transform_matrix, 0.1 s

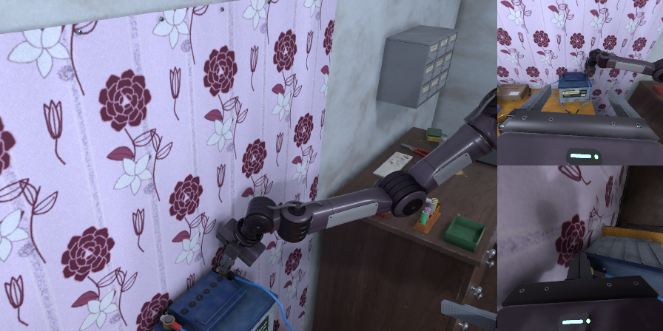R 722 -232 187, 37 -29 -88, -70 53 -47, 1. L 454 220 432, 60 -76 -25, -79 -62 -2, 110. Camera 765 599 917, -10 -87 -47, -99 11 1
right matrix: -0.604 -0.704 0.375 0.722 -0.797 0.532 -0.286 -0.232 0.002 -0.472 -0.882 0.187; gripper: 0.001
left matrix: 0.143 -0.786 0.602 0.454 -0.211 -0.618 -0.757 0.220 0.967 -0.018 -0.254 0.432; gripper: 0.110

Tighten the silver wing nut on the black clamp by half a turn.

right matrix: -0.603 -0.704 0.375 0.725 -0.797 0.532 -0.285 -0.234 0.001 -0.471 -0.882 0.187; gripper: 0.012
left matrix: 0.143 -0.786 0.602 0.454 -0.212 -0.618 -0.757 0.220 0.967 -0.020 -0.255 0.431
